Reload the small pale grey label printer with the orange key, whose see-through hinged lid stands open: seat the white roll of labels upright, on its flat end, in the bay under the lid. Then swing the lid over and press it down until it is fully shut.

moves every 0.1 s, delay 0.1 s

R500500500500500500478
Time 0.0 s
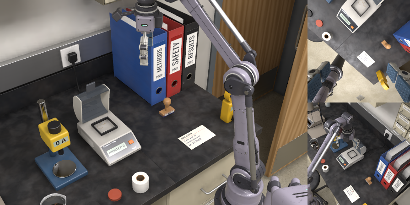C537 R494645503500600500512500599106

R500506495500502501500
R500515486501505502500
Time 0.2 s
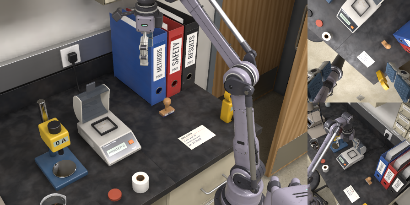C537 R494646503500600500513500599097

R500524476502507503500
R500532468502510504500
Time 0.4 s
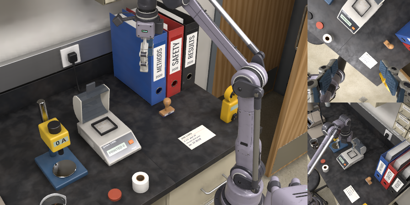C537 R494650499498600501517499598084

R500537464502512505500
R500538463503512505500
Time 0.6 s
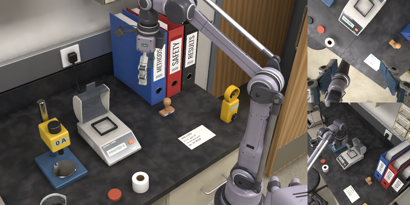C537 R494658492495600503526498597084

R501539463503512505500
R501539463502512505500
